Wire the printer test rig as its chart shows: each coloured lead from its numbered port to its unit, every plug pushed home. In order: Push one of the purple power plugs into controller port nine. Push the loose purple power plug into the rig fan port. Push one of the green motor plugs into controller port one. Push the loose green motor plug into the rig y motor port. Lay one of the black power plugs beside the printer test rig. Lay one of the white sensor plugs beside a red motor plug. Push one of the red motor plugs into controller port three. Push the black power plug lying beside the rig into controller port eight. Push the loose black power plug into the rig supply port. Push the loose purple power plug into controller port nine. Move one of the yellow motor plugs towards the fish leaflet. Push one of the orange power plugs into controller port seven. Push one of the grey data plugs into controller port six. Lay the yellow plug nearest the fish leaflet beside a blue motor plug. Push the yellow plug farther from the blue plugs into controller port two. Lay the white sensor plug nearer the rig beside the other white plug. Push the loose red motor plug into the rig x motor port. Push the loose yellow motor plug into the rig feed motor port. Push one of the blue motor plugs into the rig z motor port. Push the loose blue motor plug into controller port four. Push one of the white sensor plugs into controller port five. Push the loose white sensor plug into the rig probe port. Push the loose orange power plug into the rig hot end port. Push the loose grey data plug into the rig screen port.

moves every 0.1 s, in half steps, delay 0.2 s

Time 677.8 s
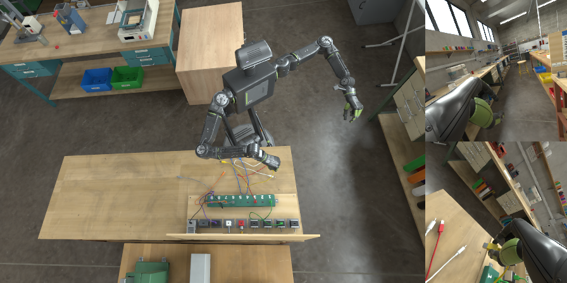C563 R537829358505594466600494499003t516534625i516560626m507545563r490543556l478542551e437801387 L654816430480579441458547577013t515473624i515433625m507456574r490459566l479461559e632779549

R458518416467498499500
R463526415467498499500
R467534415467500499500t500514496i502487496
R470540420467500499500t501516495i503484495
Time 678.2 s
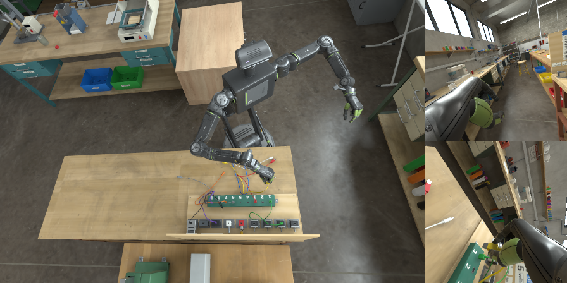C563 R529832341506585447600494501003t516534625i516560626m507545563r490543556l478542551e432801389 L654816430480579441458547577013t515473624i515433625m507456574r490459566l479461559e632779549

R477550442467500499500t501518493i503482493
R486556469470500498500t501520492i503479492
R492548490480500498500t502522491i504477491
R496532499t502524490i504476490
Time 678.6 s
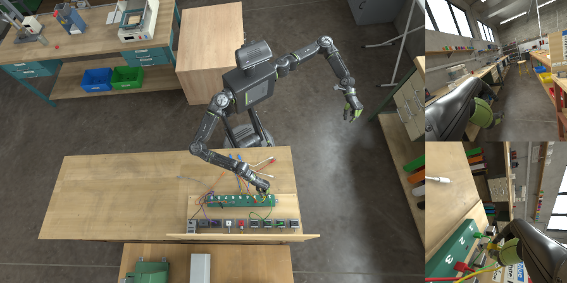C563 R523842323506568427600495503003t516535625i516560626m507545563r490543556l478542551e430808393 L654816430480579442458547577013t515473624i515433625m507456574r490459566l479461559e632779549

R500514502498500500500t501517494i499482493l500500499
R500504502t506510497i490488495
Rt511509498i495487495
Ri500488496
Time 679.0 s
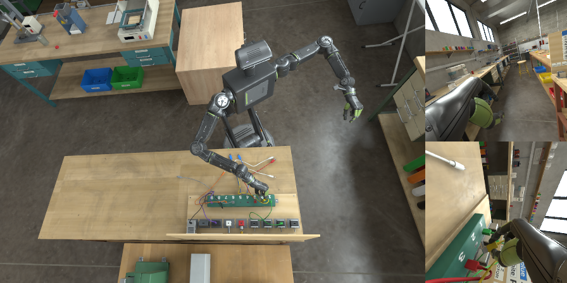C563 R522848322506563423600494503001t510536623i519560626m507545563r490543556l478542551e430810394 L654816430480579441458547577013t515473624i515433625m507456574r490459566l479461559e632779549

Rt504513496
hold
Rt499513496
hold
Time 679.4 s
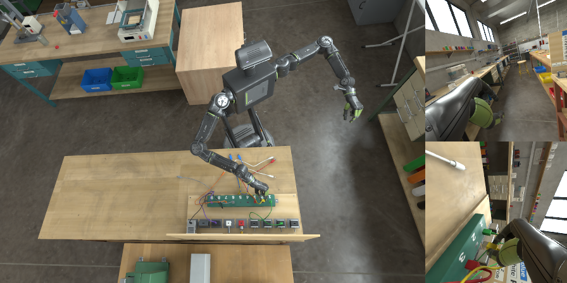C563 R522848322506564423600494503003t520534625i515560626m507545563r490543556l478542550e430810394 L654816430480579441458547577013t515473624i515433625m507456574r490459566l479461559e632779549

hold
R498504502496490509500
R496510499492480517500t499515495i502486495
R493512496490476520500i503485495
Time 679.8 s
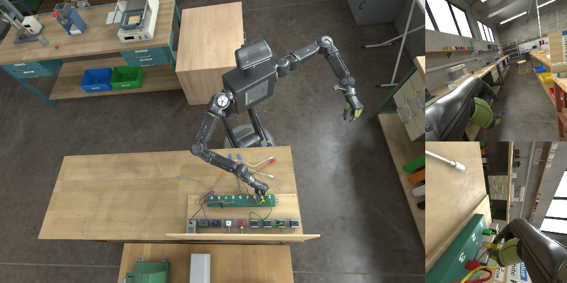C563 R522848322506564423600494503003t519534625i515560626m507545563r490543556l478542550e430810394 L654816430480579441458547577013t515473624i515433625m507456574r490459566l479461559e632779549

R492512498492478519500t499515495
R494506501496488511500
R496500501497496504500
hold
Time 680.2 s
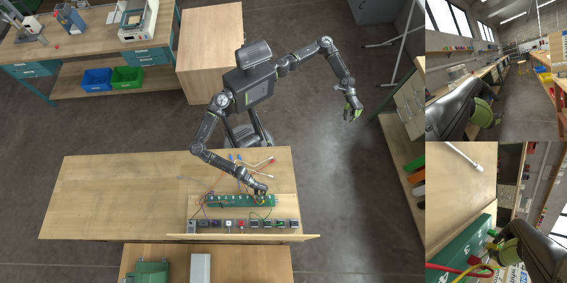C563 R522851321510560420598510520003t518534625i516560626m507545563r490543556l478542550e430805391 L654816430480579441458547577013t515473624i515433625m507456574r490459566l479461559e632779549

hold
hold
R500498500
R502498500
R502498502
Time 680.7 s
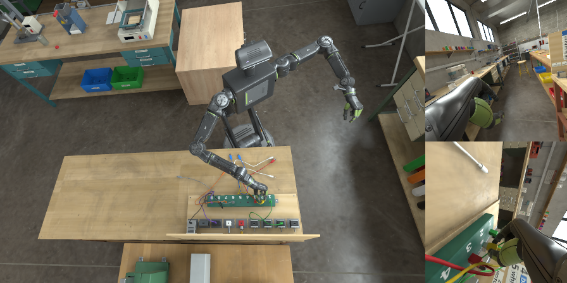C563 R522851321511559420597510521003t517534624i517560626m507545563r490543556l478542550e430805391 L654816430480579441458547577013t515473624i515433625m507456574r490459566l479461559e632779549

hold
hold
hold
R498498502501506494500
R498498502502514488500
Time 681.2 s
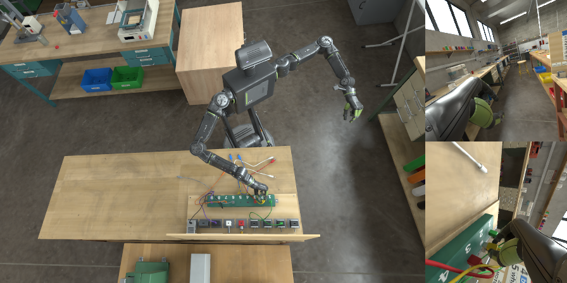C563 R522851321511559420597510521003t517534624i517560626m507545563r490543556l478542550e430805391 L654816430480579441458547577013t515473624i515433625m507456574r490459566l479461559e632779549

R497500504503516484500
R497500504503514486500
R498498502502508490500
R498498502501504496500
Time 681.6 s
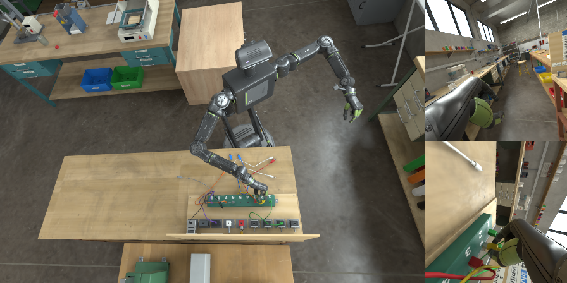C563 R522851322508560420599502512003t517535624i517560626m507545563r490543556l478542550e429809394 L654816430480579442458547577013t515473624i515433625m507456574r490459566l479461559e632779549

hold
R500498502
hold
R498500500498502498500
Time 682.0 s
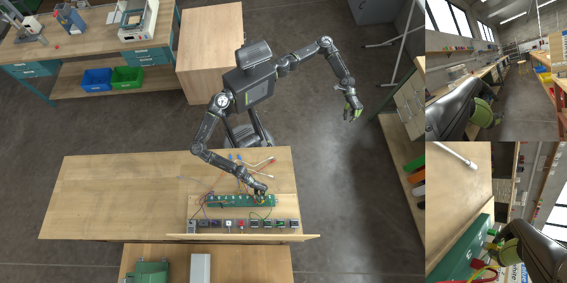C563 R522851322508560421600499509003t517535624i517560626m507545563r490543556l478542550e429810394 L654816430480579441458547577013t515473624i515433625m507456574r490459566l479461559e632779549

R498504500499504496500
R500508502
R498506502
R494508501498500500500
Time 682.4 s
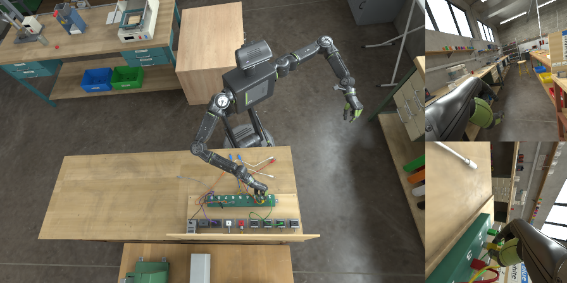C563 R522852322507560420600497507003t517535624i517560626m507545563r490543556l478542550e430812395 L654816430480579441458547577013t515473624i515433625m507456574r490459566l479461559e632779549

R492510500
hold
Rt501517494i502481493
Rt502520493i503478491
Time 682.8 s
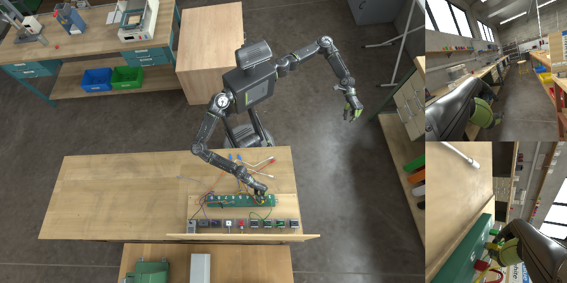C563 R522853322508559420600497507003t517535624i516560626m507545563r490543556l478542550e429813396 L654816430480579441458547577013t515473624i515433625m507456574r490459566l479461559e632779549

Rt502523491i504475490
R496506501t503527489i506472487
R494512501t503530487i506469485
R492522500t503529487
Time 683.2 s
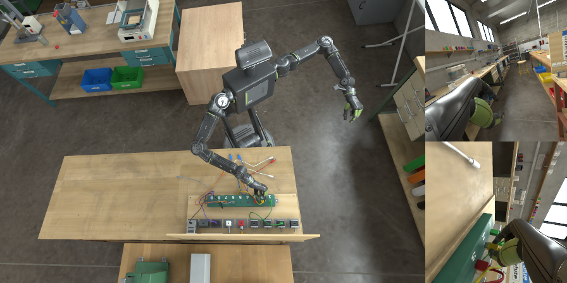C563 R522853322508559420600497507002t516535624i516560626m507545563r490543556l478542550e430813396 L654816430480579441458547577013t515473624i515433625m507456574r490459566l479461559e632779548

R491528502
R492530500
R490536500
R490540500
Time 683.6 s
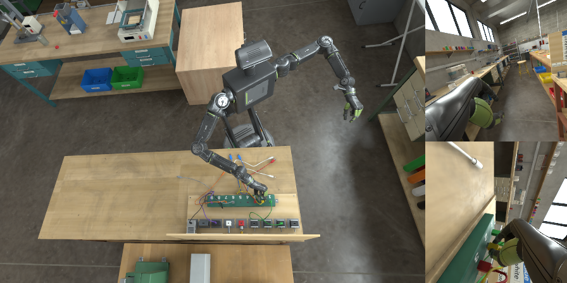C563 R522855322509558419600496508002t515536624i515560626m507545563r490543556l478542550e430814396 L654816430480579441458547577013t515473624i515433625m507456574r490459566l479461559e632779548

R490532498
R490528498
R494514499
R496502499
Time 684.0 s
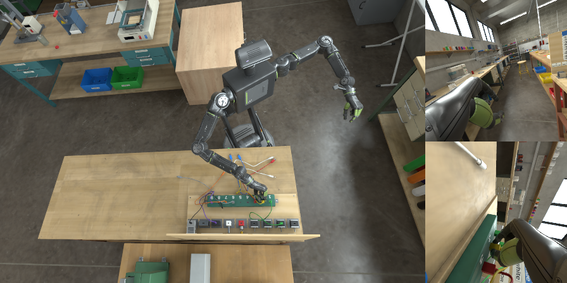C563 R521857322509558419600495508001t512537623i515561626m507545563r490543556l478542550e430815397 L654816430480579441458547577013t515473624i515433625m507456574r490459566l479461559e632779548

R498496498
R500492500t505528488
R500492500
R500494500t503525489i506471487
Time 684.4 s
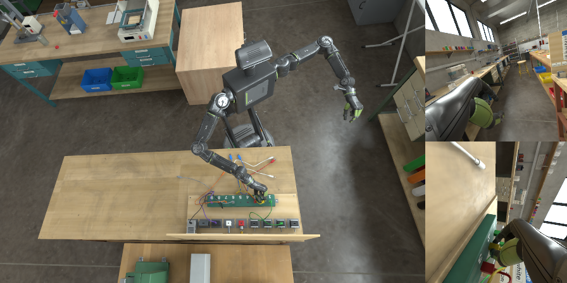C563 R522856322508559420600497507001t514537624i515561626m507545563r490543556l478542550e430815396 L654816430480579442458547577013t515473624i515433625m507456574r490459566l479461559e632779548

Rt503527488i506470486
Rt503529487i506468485
Rt502522491i504475490 L496498499t500501500
R498496500t500508498i501491498 L482504490504504499500t501496499i501504499m500500499r500500499l500500499
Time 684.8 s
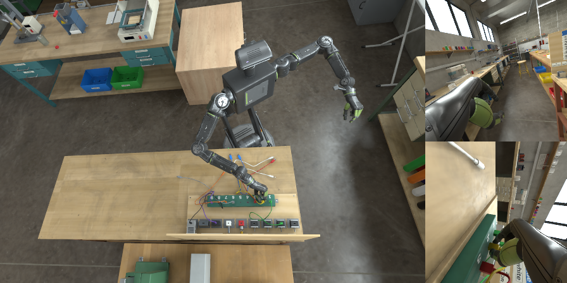C563 R522856322507560420600497507002t514536624i515561626m507545563r490543556l478542550e430814396 L654816430480579442458547577013t515473624i515433625m507456574r490459566l479461559e632780548

R496500501t499499500i497501500 L461510480507508497500t500498500i500502500m499500500r500501500l500500501
Rt498497500i495503499 L436516464511510496500t500497500i500502500m499500499l500500499
R496498501t499495500i498504499 L416522452513514497500t500497500i500503500m500500497r500500497l500500498
R497494505t500492500i499506499m500498503r500498504l501498504 L409526446515516495500t500500501i500501500m500501500r500499500l501500500
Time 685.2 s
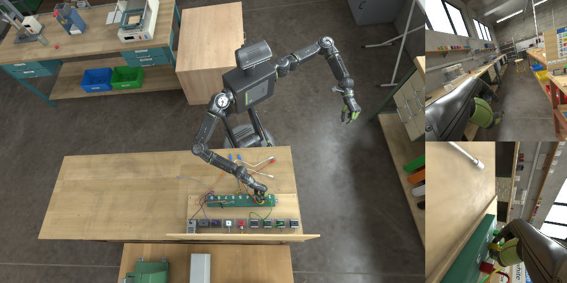C563 R522856322507559420600497507004t514535624i516563627m507545563r490543556l478542550e430814396 L649818427479581445461545581010t515471624i516435625m506456574r490460566l479461559e633779547

R497490514t501494500i500504499m500499504r500499504l500499503 L409526446515514495500t500496499i500504499m500500499r500499499l500500499
R497484526i500501499m500499507r500498507l501498506 L409524448514514493500t500502500i499498500m500500502r500500502l500500502
R495476534i500499500m500500504l500499503 L406526450512516492500t500502500l500500501
R497472534m500498504r500500504l500500502 L406526450512516492500e518504414
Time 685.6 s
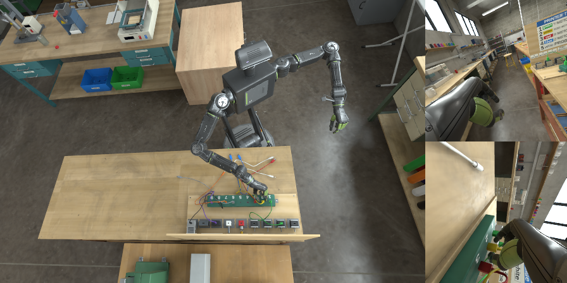C563 R521854324507559420600497507013t515527624i515568625m507544567r490541560l478540554e428814397 L627825414477588459474535590006t515468624i516438624m506456573r490459565l479461558e639780531

R498468530502502498500i500499500m499499504r500500502l500500502 L409526448512516492500i500499501e514500405
R497464522513510497500r500500502e493482494 L409526446512516492500
R499460514524518493500r500500502 L409526446512514492500
R500454508529520490500m500501502l501500502 L409526448512514490500
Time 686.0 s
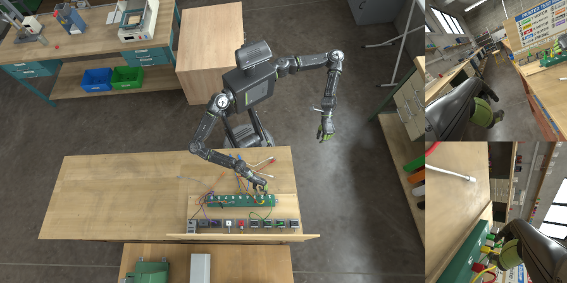C563 R521849330507561421600496506012t515527624i515567625m506542572r490541564l478540557e426813398 L610831405477592468485529595010t515471624i515435625m506456574r490460566l479461559e642780517

R501454504529520490500r500500501 L409526448512516490500
R500452502529522488500 L408526450510516490500
R498452500528522485500 L408528450510516490500e467508391
R494452499528520485500 L408528450508516489500e459500391
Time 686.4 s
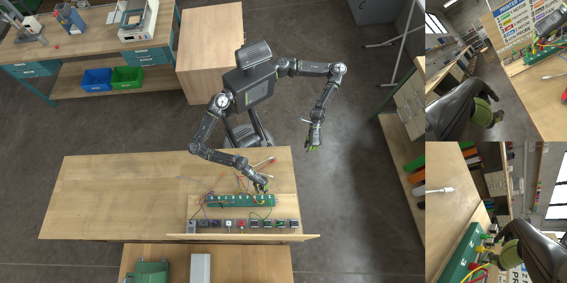C563 R521840332501575434599489489013t515527624i515567625m506543574r490540566l479539559e427809395 L590837393480596480498520598010t515471624i515435626m506456574r490460566l479461559e641782495

R488456500528520483500 L408526450508516489500e449504393
R477462501526520483500 L408526450508516489500e443506400
R469466502524518481500 L408526450508516489500e436504405
R464476505525518479500 L408528452507518487500e427504409
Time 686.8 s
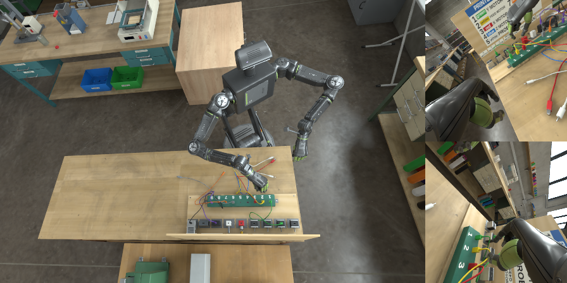C563 R518831332502588453593481469013t515527624i515567625m506543574r490540566l479539560e427805394 L568845381486599490513512598010t515471624i515435626m506456574r490460566l479461559e629783466

R462476504523518478500 L408524450507518487500
R462478506521518478500 L410530451507516487500
R460482506521518476500 L417538456506516489500
R460478506522518474500 L445542470504512491500
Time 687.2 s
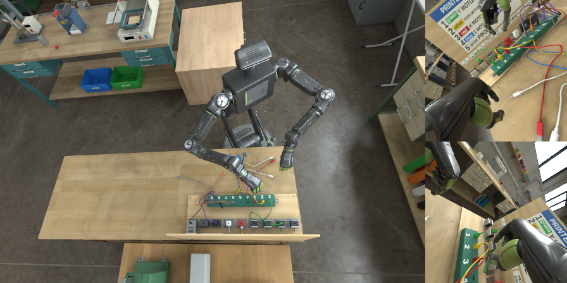C563 R511827333510594467585475455013t515527624i515567625m506543574r490540566l479539560e422802396 L551850371494600497525505597010t515471624i515435626m506456574r490460566l479461559e617784452

R462478506520516473500 L474542486502510492500
R463478509518516471500 L492528498
R461480508516516471500 Le493502496
R460480508514516470500
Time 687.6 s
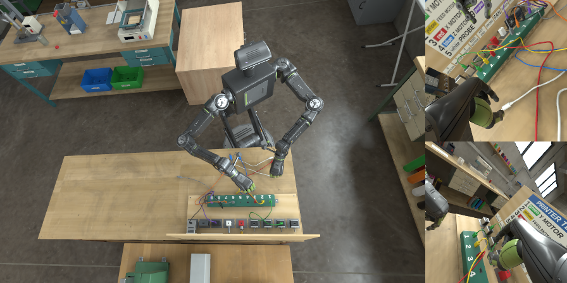C563 R502823334528594481571466438013t515527624i515567625m506543574r490540566l479539560e411796403 L541860365501600500534499594010t515471624i515435626m506456574r490460566l479461559e601789441

R460482508513514468500
R460484508513512468500
R461482508511512468500
R466482507507510475500
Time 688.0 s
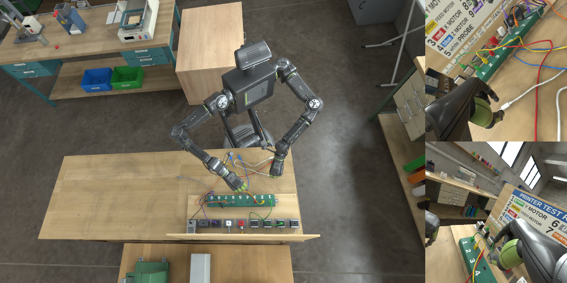C563 R494819336548587486555458428013t515527624i515567625m506543574r490540566l479539560e402784411 L541860366500600500534500594010t515471624i515435626m506456574r490460566l479461559e601789441

R470484508504508482500
R476486505502506488500
R487492503
R497496504500500498500
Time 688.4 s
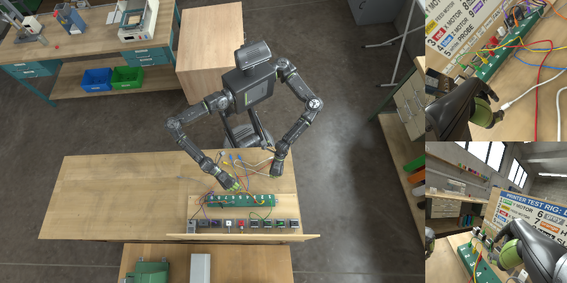C563 R487816337559579486544453423013t515527624i515567625m506543574r490540566l479539560e399773416 L541860366500600500534500594010t515471624i515435626m506456574r490460566l479461559e601789441

hold
hold
hold
hold
hold
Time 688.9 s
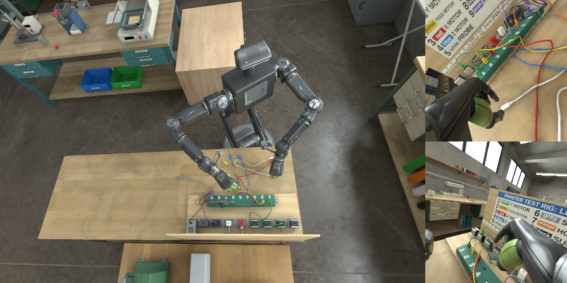C563 R487815337560579486543453423013t515527624i515567625m506543574r490540566l479539560e398773417 L541860366500600500534500594010t515471624i515435626m506456574r490460566l479461559e601789441

R503496505 L504498503
hold
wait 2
L497514495
L492532490500502500500
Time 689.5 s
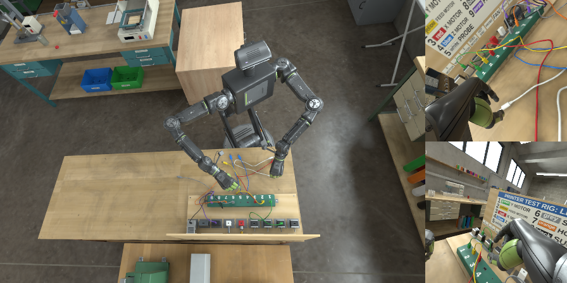C563 R487815337560579486543453423013t515527624i515567625m506543574r490540566l479539560e398773417 L541860366500600500534500594010t515471624i515435626m506456574r490460566l479461559e602789441

R502498502 L493538492
L500532498
L502524502
L501518504500500502500
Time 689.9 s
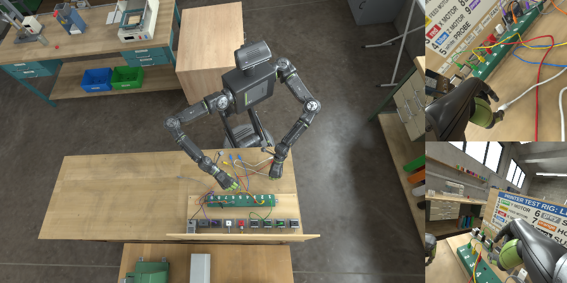C563 R487815337560579486543453423013t515527624i515567625m506543574r490540566l479539560e398773417 L540867364500600500535499594010t515471624i515435626m506456574r490460566l479461559e598794440

L502508502
hold
hold
hold
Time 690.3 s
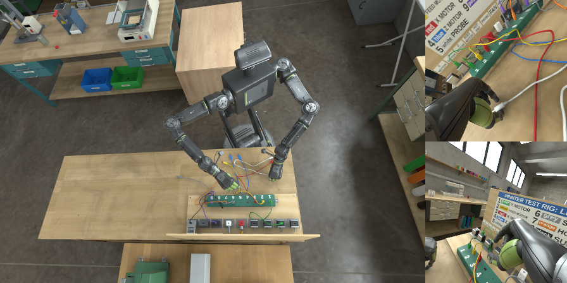C563 R487815337560579486543453423013t515527624i515567625m506543574r490540566l479539560e398773417 L540869363499600500535500594010t515471624i515436625m506456574r490460566l479461559e598795440

L501502504t500496500i500505500
L501500504
Lt500496500i501506500
Lt500496500i501507499
Li501507499
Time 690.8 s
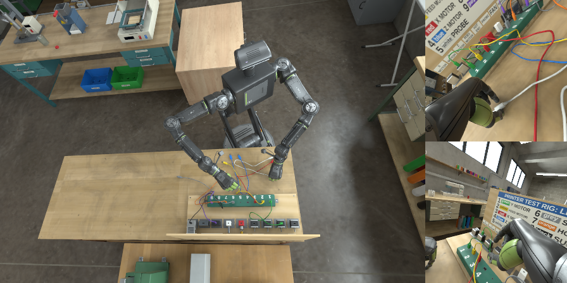C563 R487815337560579486543453423013t515527624i515567625m506543574r490540566l479539560e398773417 L540869363499600500535500594006t515468624i515438626m506456574r490460566l479461559e598795440

Lt500496500i501506500
L503500505t500498499i500503499
Lt501493498i502508497m500500498r500500498l500500499
Lt501488496i502513494m500500497r500500497l500500497
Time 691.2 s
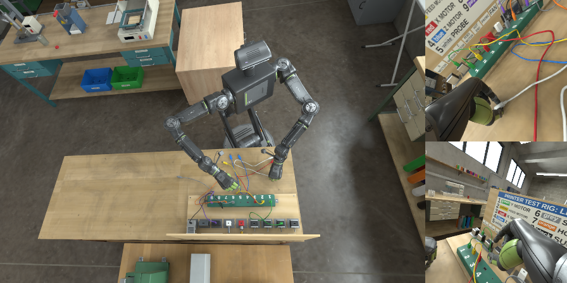C563 R487815337560579486543453423013t515527624i515567625m506543574r490540566l479539560e398773417 L540869363499600500535500594001t515466625i516442626m506456574r490460566l479461559e598795440

Lt501487495i502514494m500500497l501500497
L501496504t501486495m500500497r500500497
L501490504i502513495m500500497r500500497l501499498
L502480502m500500497l500500498
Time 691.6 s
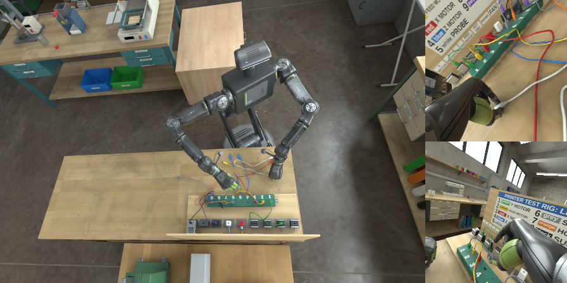C563 R487815337560579486543453423013t515527624i515567625m506543574r490540566l479539560e398773417 L540869364499600500535500594000t515465624i516444625m506456571r490460563l479461557e598795440

L502470502m500500497r500500497l500500498
L500464502t502486496m500500497l500500498e503474496
L499462504m500500497r500499497l500499498
L499472504
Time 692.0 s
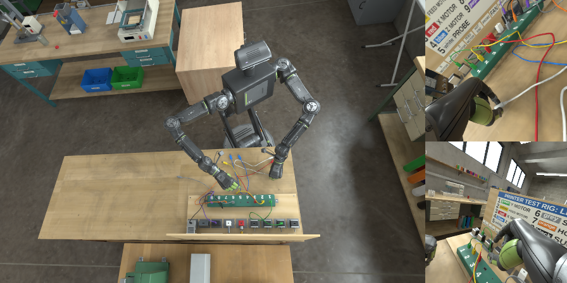C563 R487815337560579486543453423013t515527624i515567625m506543574r490540566l479539560e398773417 L540865364500600500534500594000t515465624i516444625m506456567r491460560l479461554e599792440

Lm500500497l500499498
L502496502r499499498
hold
L501498504
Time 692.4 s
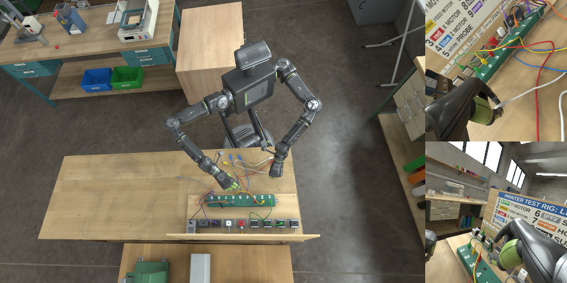C563 R487815337560579486543453423013t515527624i515567625m506543574r490540566l479539560e398773417 L540861364500600500535500594000t515464624i516444625m507456564r491459557l479459552e600789440

L496494522500494500500m500499499r500498499l500499499
L491490541500486500500
L485484562500478500500
L479484579500472500500
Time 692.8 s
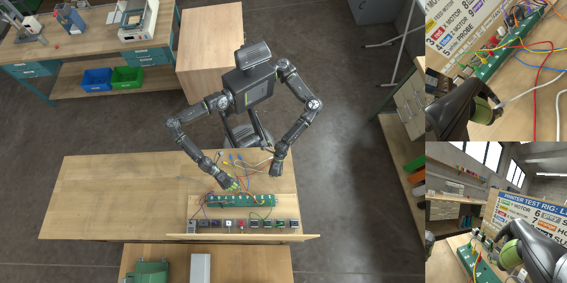C563 R487816337560579486543453423013t515527624i515567625m506543574r490540566l479539560e398773417 L539860366500600500532500595000t515464624i516444625m507455563r490457556l478458551e600789441

L474486586500468500500e509502506
L470492586500468500500e498506500
L468498585502468500500e489516496
R502498502 L466504585502470500500e477524491
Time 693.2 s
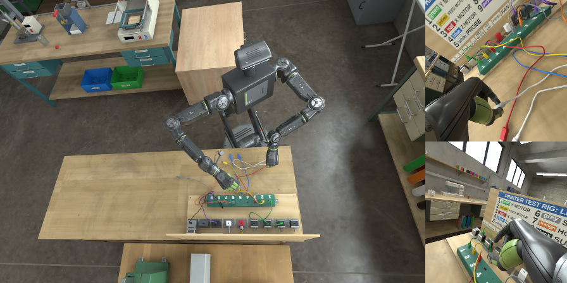C563 R487815337560579486543453423013t515527624i515567625m506543574r490540566l479539560e398773417 L535857382499600500511500599000t515464624i516444625m507455563r490457555l478458550e604789443

L464512582500470500500e468528487
L468522577500468500500e460534486
L476534556502468500500
L487544532502472500500
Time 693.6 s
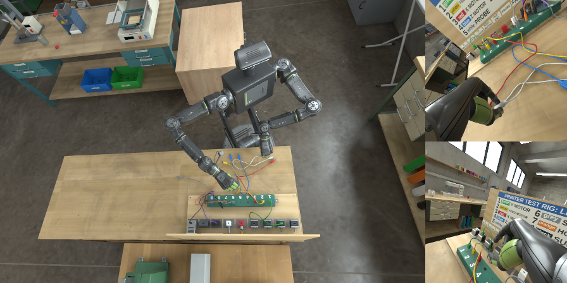C563 R487815337560579486543453423013t515527624i515567625m506543574r490540566l479539560e398773417 L527859399499600499488501599000t515464624i516444625m507455563r490457555l478458550e601794442

L495540515500482500500
L499528506
L502514502
hold
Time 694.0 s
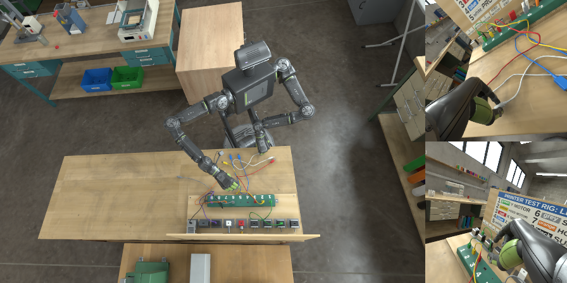C563 R487815337560579486543453423013t515527624i515567625m506543574r490540566l479539560e399773417 L525868405498600499471500596000t515464624i516444625m507455563r490457555l478458550e594803441

hold
hold
R515506515504498499500t500503500i500497500 Lt501493498i501507498
R530516531508496500500t501512497i501488497m500500498r500500498l500500498 L502498502t499500500i500501500
R544524544510496500500t500504499i500496499m500501500r500500499l500499500 Lt500502500i500498500
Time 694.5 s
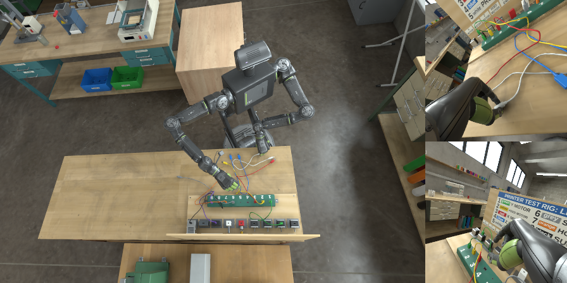C563 R487815337560579486543453423013t515527624i515567625m506543574r490540566l479539560e399773417 L525868405498600499471500596000t515464624i516444625m507455563r490457555l478458550e594804441

R555528552512494500500t501513496i502488496m500500498r500500498l500500499 Lt500504500i499496500
R563530560516492501500t500501500i500499500m500500501r500500501l500500501 L502492502t500510500i499489500m500500502r500501502l500501501
R567530563518492502500t501510497i502490497m500500498r500500498l500501498e509578488 L502484502t500512500i499487500m500503504r500504504l501502505
R568526565516494501500t500492503i499507503m500500502r500500501l500500501e515588489 L502470502t501508500m500501505r500501505l500501504
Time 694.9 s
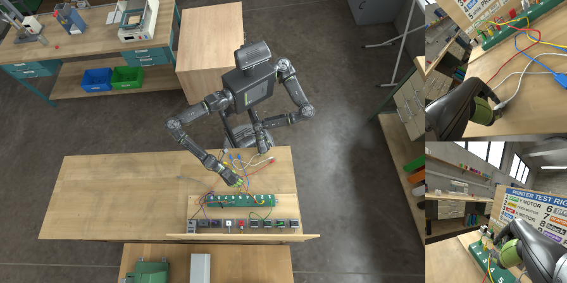C563 R496821345560580494546459421001t515535622i516559623m506544573r490540565l479539559e400774415 L525868405498600499471500596004t515467624i516441625m507455563r490457555l478458550e594804441

R572524568516494501500t499491503i498508503e523590486 L503454505t500504500i500496500m500502505r500501503l501502504
R571528570518494502500t499491503m500500502 L521438506498498502500t500501500m500500506r500499505l500501504
R572528568518494502500 L547430512493498505500m500500506l501501504e548460514
R570530568518494502500i500501500 L570436517489496506500e574458530
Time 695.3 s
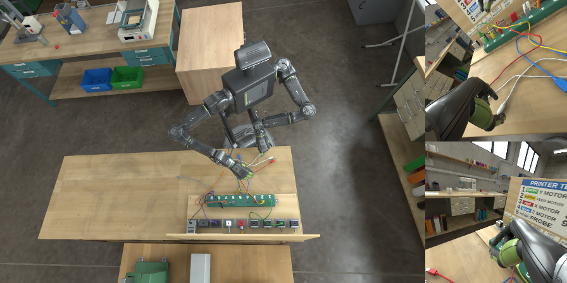C563 R510828359559580507550470419002t516534624i516560625m506543574r490540565l479539559e403792412 L525862405498600499471500596020t515477624i515429625m507457568r490459560l478460555e595800440

R570536568518494502500 L587452522489496506500r500500502l500500502
R564544564518494502500 L595464524489496506500l500500501
R561552560518494502500 L597468522487496505500r500501501e592478578
R555564552518494502500 L597470522487496505500r500501501e588470588
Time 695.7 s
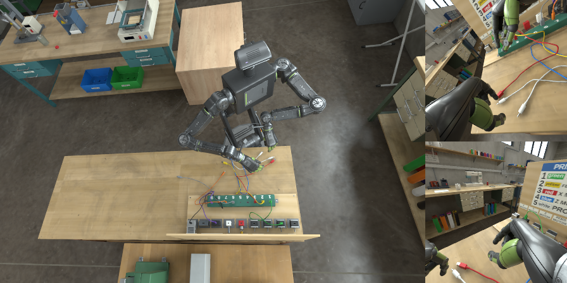C563 R525835373558579521554482418007t515531625i515562625m506543575r490540566l479539560e412811409 L539850408495600492469506595020t515478624i515429626m507457573r490459564l479461559e610793447

R547574547518496502500 L599470523487498503500
R532574535516496503500 L599470523487498503500
R516562520512496502500 L597470524489496506500
R507540508506498501500 L597470522487496505500e554478632
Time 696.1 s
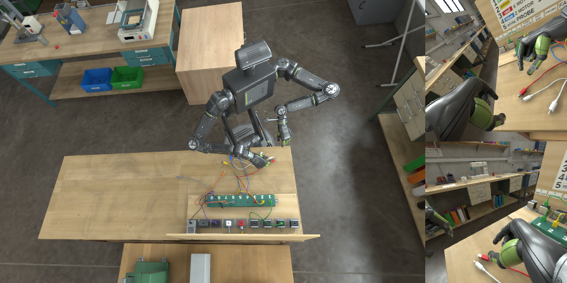C563 R538851386555575536558496419007t515531625i515562625m506543575r490540566l479539560e424827411 L563843412491598481466515593020t515478624i515429626m507457574r490460566l479461560e633786473

R502516502502500500500 L597470522487498505500e539476637
L597470522487498505500e526480640
L597468522487498503500e513482635
L599470523487498503500e499486631
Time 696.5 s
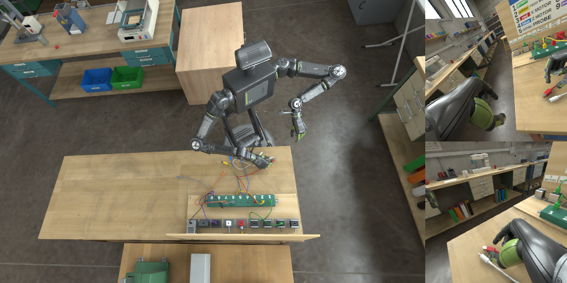C563 R539858388554574540559500420007t515531625i515562625m506543575r490540566l479539560e425829412 L584837416487595472463522590020t515478624i515429626m507457574r490460566l479461560e642782502

L597470522487498505500e489488620
L597470522487498505500
R500500502 L597470522487498503500
L598470520485498503500
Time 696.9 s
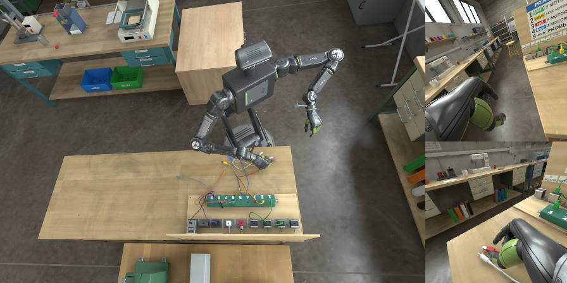C563 R539858388554574539559500419007t515531625i515562625m506543575r490540566l479539560e425829412 L602831420485592464461528588020t515478624i515429626m507457574r490460566l479461560e641780523

L596470520485498503500
L596470522487498503500
L596470522487500503500
L586472520487500503500
